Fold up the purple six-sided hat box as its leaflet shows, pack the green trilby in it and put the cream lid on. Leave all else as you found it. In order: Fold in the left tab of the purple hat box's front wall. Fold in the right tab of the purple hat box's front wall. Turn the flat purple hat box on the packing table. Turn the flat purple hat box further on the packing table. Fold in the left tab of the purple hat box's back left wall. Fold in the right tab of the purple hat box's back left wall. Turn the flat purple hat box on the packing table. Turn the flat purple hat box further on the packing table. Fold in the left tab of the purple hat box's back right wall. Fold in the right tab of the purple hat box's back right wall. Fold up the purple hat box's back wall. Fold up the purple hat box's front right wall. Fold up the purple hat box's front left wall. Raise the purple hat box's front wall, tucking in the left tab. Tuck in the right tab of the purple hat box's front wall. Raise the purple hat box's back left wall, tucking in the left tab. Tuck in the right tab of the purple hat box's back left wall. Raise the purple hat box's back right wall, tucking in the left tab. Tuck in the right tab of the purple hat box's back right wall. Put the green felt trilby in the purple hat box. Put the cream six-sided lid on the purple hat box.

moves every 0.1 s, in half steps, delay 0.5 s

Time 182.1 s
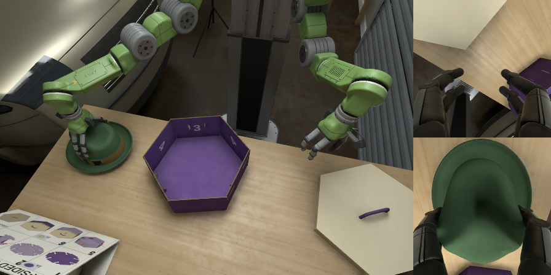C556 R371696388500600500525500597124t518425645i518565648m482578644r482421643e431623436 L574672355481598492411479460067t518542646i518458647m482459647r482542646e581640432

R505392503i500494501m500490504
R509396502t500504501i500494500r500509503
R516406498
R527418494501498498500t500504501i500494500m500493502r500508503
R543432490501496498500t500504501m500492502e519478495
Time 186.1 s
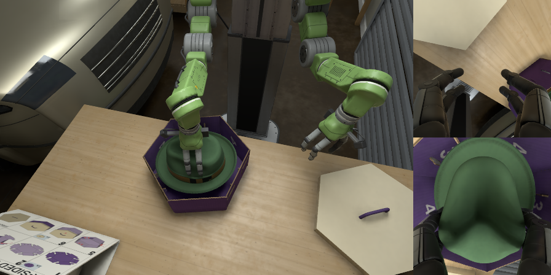C556 R475679357500600501496499600112t519432646i518560646m482570646r482428645e481629432 L575672355481598492411479459067t518542646i518458647m482459647r482542646e581639432

Rt500487495i500518496m500511495r500491496
Rt499482492i500525492m500516493r500486493
Rt499485493i500522492m500513494r500489494
Ri500515493m500508496r500492496
Ri500505497m500503498r500497498
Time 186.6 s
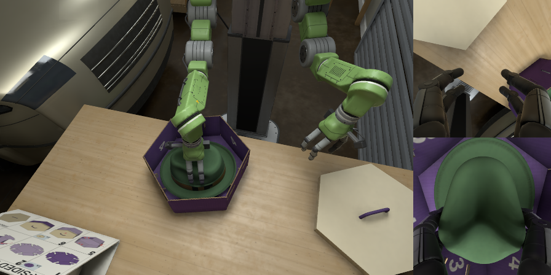C556 R475695357500600500496500600113t519432646i518561646m482571646r482427645e481638434 L575672355481598492411479460067t518542646i518458647m482459647r482542646e581639432

Rt501500500i500501500m500500499r500499500
R499498504t500501501i500498501m500499501r500501501
hold
hold
Rm500499500
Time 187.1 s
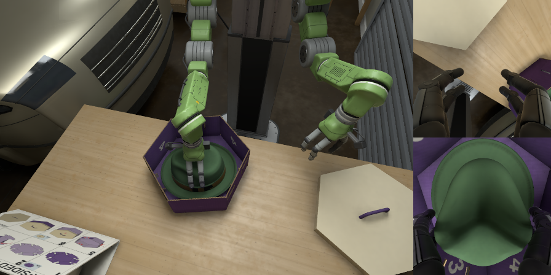C556 R475696357500600500496500600126t518411637i518589637m482589637r482411637e481638434 L575672355481598492411479459067t518542646i518458647m482459647r482542646e581639432

hold
hold
hold
hold
hold
R499498502
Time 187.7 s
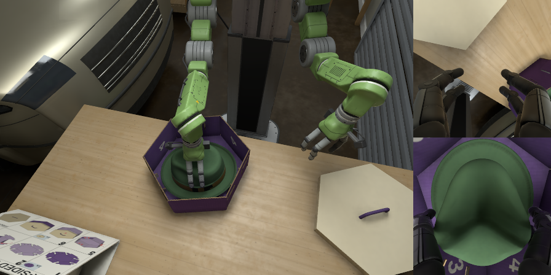C556 R475696357500600500496500600126t518412638i518588638m482588638r482412638e481638434 L575672355481598492411479459067t518542646i518458647m482459647r482542646e581639432

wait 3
R499454502 L517498485502486499500t500494500i500506500m500506500r500494500
R499410502e499484496 L532498468503470497500t500489500i500511500m500511500r500489500e508490469
R495394504 L541498461505464496500t500488500i500512500m500512500r500488500
R486408510500500500500 L541500461505462496500t500496500i500506499m500506499r500494500
R458440527498498499500 L541500461505462496500t500484496i500523493m500523493r500477494
R426474546496498499500 L542498463503464497500t500498500i500503500m500503500r500497500
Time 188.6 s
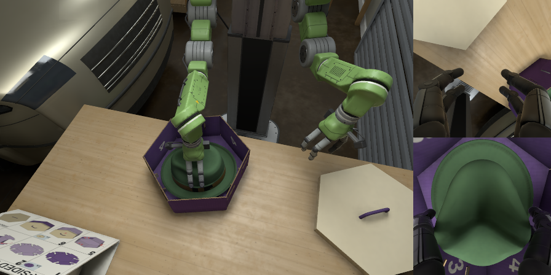C556 R475695358500600501496499600126t518412638i518588638m482588638r482412638e481638434 L575672355481598492411479459067t518542646i518459647m482459647r482542646e581639432

R408492557493498498500 L538498464503464497500t500489497i500515496m500515496r500485496
R405496560493498498500 L538498464503464497500t500505502i500492503m500492503r500508503
R405498560494500500500 L539498462505464495500
R406498558494500500500 L541498461505464495500
R406498558494498500500 L541500461503464497500
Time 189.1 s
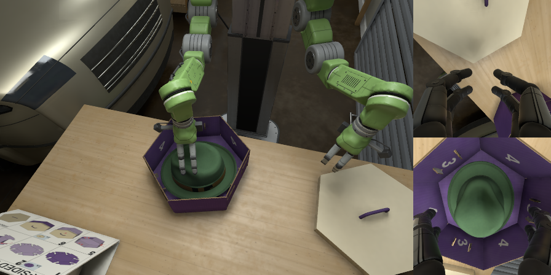C556 R468674361500600498496502600126t518412638i518588638m482588638r482412638e479632435 L586673344486599492430484430028t518523645i518479644m482479644r482522644e584637422

R408496557494498500500 L541500461503464497500t500501500i500498500m500498500r500501500
R408496557494498500500 L539498462503464497500
R406496558494498500500 L539498462503464495500
R406498558493498498500 L539498462505464496500
R408498557493500498500 L539498462505464496500
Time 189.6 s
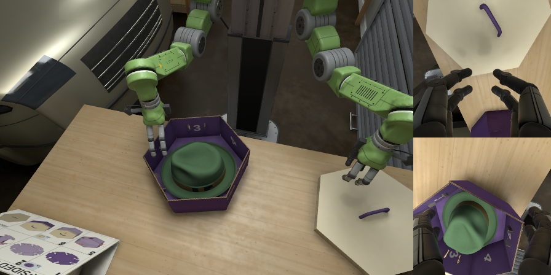C556 R443673376502599490495510599126t518412638i518588638m482588638r482412638e472635448 L597673334492599493456490411038t518527647i518473646m482473646r482527647e587635411

R408498557494500500500 L539498462503464497500
R413498554494498500500 L541500461503464495500
R446498536 L541500461503464495500
Re500468506 L538500464503466497500e509486474
L525498478501478498500
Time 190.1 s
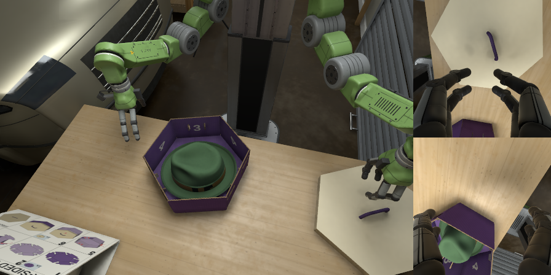C556 R418672390504598483493517598126t518412638i518588638m482588638r482412638e465635455 L608673323496600497488496401040t518528646i518472646m482472646r482528647e592631399

R504498501
hold
hold
hold
hold
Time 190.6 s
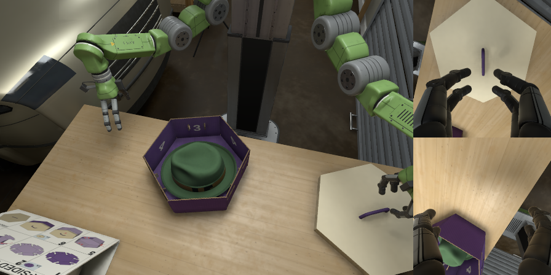C556 R404672399506598480492521598126t518412638i518588638m482588638r482412638e459631458 L618673312499600500520500402040t518528646i518472646m482472646r482528647e598625387

hold
R500500500 L499498502
hold
hold
hold
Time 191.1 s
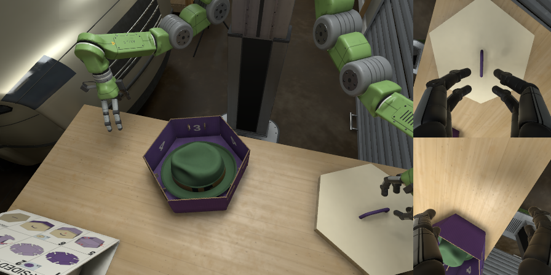C556 R404672399505598480492520598126t518412638i518588638m482588638r482412638e459630458 L619673312500600500521500402040t518528646i518472646m482472646r482528647e598624385

L499540504
L497580505t500497500i500502500m500503500r500497500
L497588505t500495500i500505500m500505500r500495500
L499574502r500495500
L499562502t500496500i500505500m500505500r500495500
L499552504t500496499i500506499m500506499r500493498
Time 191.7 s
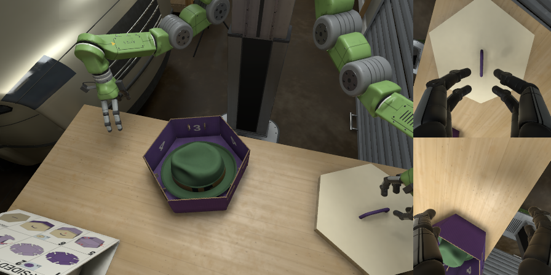C556 R404672398505598480492520598126t518412638i518588638m482588638r482412638e459630458 L619673312500600500521500402040t518528646i518472646m482472646r482528647e598624385

L499530504t500485495i500521493m500521493r500478492
Lt500497500i500505499m500505499r500494499
Lt500504502i500495502m500495502r500506502
Li500489504m500489504r500512504
Li500493502m500493502r500508502
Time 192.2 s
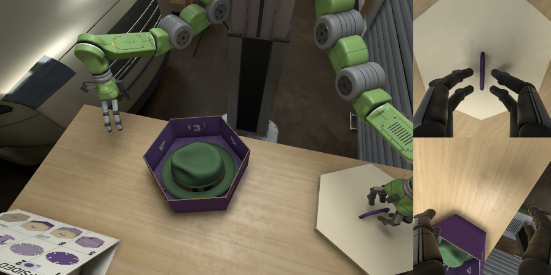C556 R404672398505598480492520598126t518412638i518588638m482588638r482412638e459630458 L618693312500600501521501402030t518523646i518477646m482477646r482523647e598630387

Li500498500
L501498502r500500499
Lr500499500
L501498502m500501500
hold
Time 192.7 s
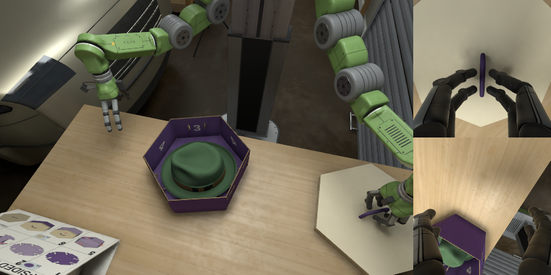C556 R404672398505598480492520598126t518412638i518588638m482588638r482412638e459630458 L618697313500600500521500402023t518520647i518481646m482481646r482519646e598631387

hold
Lt500498499i500501500m500502499r500498499
Lt500492497i500510497m500511496r500489496
Lt500498500i500502500m500502500r500498500
Lt500495499i500507498m500507498r500493498
Lt500488495i500518493m500518493r500483493
Lt500498501i500502501m500502501r500498501
Lt500504502i500495502m500496502r500504502
Lt500491496i500514494m500515493r500485493
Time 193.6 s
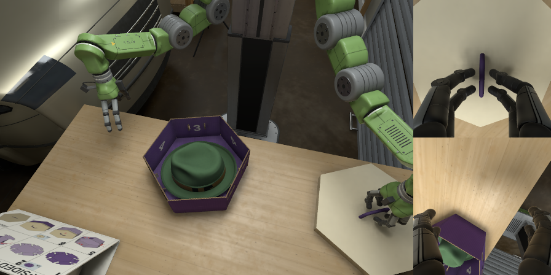C556 R404672398505598480492520598126t518412638i518588638m482588638r482412638e459630458 L618697312500600500521500402021t518518646i518481646m482482646r482518645e598631387

Lt500475486i500535479m500535478r500465479
Lt500469480i500542469m500542468r500458468
Li500539471m500541470r500459470
Lt500471481m500540470
Lt500471482
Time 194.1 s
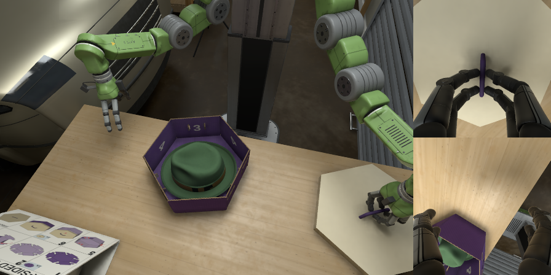C556 R404672398505598480492520598126t518412638i518588638m482588638r482412638e459630458 L618697312500600500521500402010t518514646i518487645m482488645r482513645e598631387

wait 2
L499482502
L501462502
L501430502
L499404504
L499390502
L497390503
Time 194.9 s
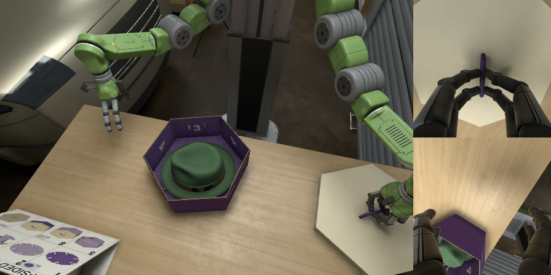C556 R404672398505598480492520598126t518412638i518588638m482588638r482412638e459630458 L618697312500600500521500402003t518510644i518491644m482491644r482509644e598631387

L489398505
L476410511
L459430516502502501500
L443446520
L425466528502504501500
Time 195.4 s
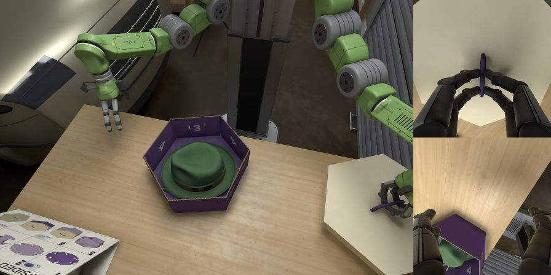C556 R404672398505598480492520598126t518412638i518588638m482588638r482412638e459630458 L618676312500600499521499402003t518510644i518491643m482491644r482509644e598627387

L409482532
L398494537502504499500
L394498538500504500500
L394500538501504502500
L394500536502504501500
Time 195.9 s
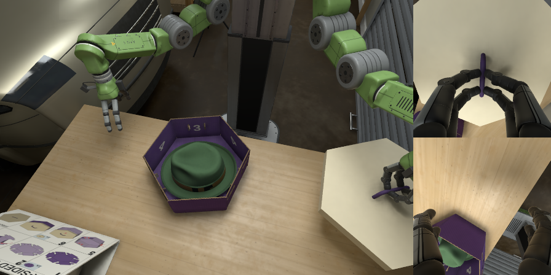C556 R404672398505598480492520598126t518412638i518588638m482588638r482412638e459630458 L609656316500600499520499402003t518510644i518491643m482491644r482509644e594619387

L394498536502504501500
L394500536502504501500
L394500538502504501500
L394500538
L396498538501504502500
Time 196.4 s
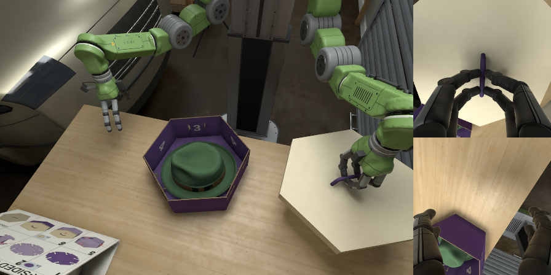C556 R404672398505598480492520598126t518412638i518588638m482588638r482412638e459630458 L582655325500600499517499401003t518510644i518491643m482491644r482509644e582621396

L398498535501504502500
L396500538500504500500
L396500538500504500500
L398498535501504502500
L400498535501504502500
